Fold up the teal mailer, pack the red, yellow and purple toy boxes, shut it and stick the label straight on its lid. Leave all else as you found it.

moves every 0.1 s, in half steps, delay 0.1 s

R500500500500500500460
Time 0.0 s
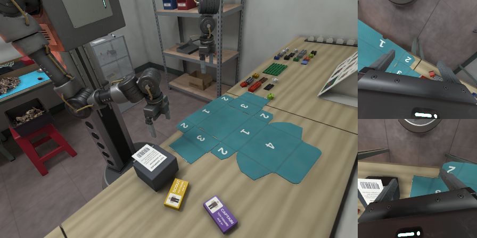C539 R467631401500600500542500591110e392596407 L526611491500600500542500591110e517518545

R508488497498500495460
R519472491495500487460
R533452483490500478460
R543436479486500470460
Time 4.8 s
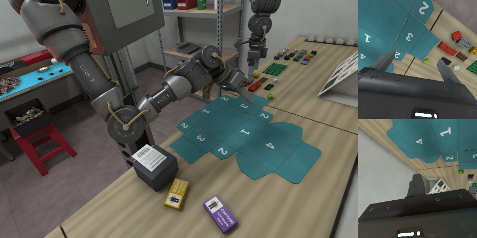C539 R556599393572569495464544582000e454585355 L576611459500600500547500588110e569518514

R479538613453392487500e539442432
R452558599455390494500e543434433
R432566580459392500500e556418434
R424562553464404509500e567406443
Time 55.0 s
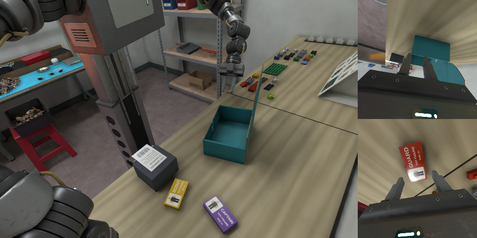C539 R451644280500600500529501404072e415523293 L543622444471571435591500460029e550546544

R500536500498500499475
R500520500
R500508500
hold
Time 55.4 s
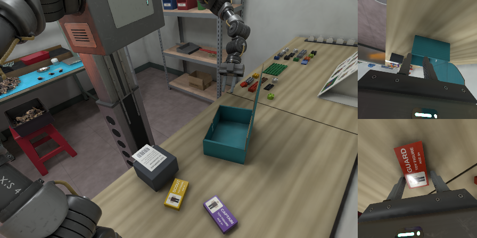C539 R451650280500600500529500404058e419529294 L543622444471571436591500460029e550545544

hold
hold
R500500500500500500496
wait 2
R500476500
R502450505
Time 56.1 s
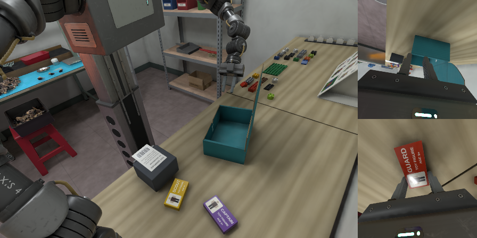C539 R451650280500600500529500404051e419529294 L543622444471571435591500460029e550546544

R517434527500504500500
R533438555500508500500
R550454577500512500500
R560470590502514501500
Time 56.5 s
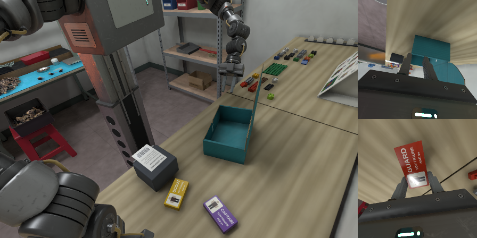C539 R455638287500600499526499403051e415522292 L543622444471571435591500460029e550546544

R565480594502514501500e549502501
R564482596502514501500e559504503
R562482595500514500500e562508507
R562482595500516500500e570508510
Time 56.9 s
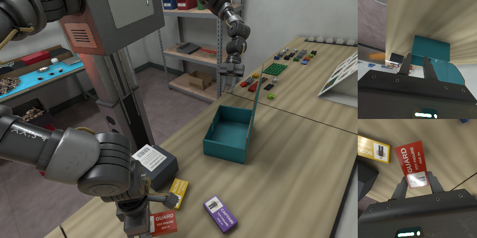C539 R468634306500600500516500401051e423522292 L543622444471571436591500460029e550546544

R561482597500516500500
R562482595502514501500
R562482595502514501500
R562482595500514500500
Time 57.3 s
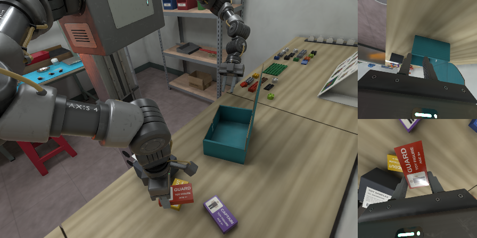C539 R480630325500600500506500400051e438524295 L543622444471571436591500460029e550546544

R562482595500514500500
R562482595500516500500
R563484598500516500500e598506550
R561486597500514500500
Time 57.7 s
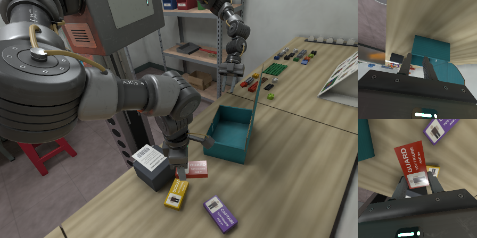C539 R492627344500600500495500400051e456527302 L543622444471571436591500460029e550546544

R561488597500514500500
R561490599500516500500
R559494598500516500500
R560496601501514498500
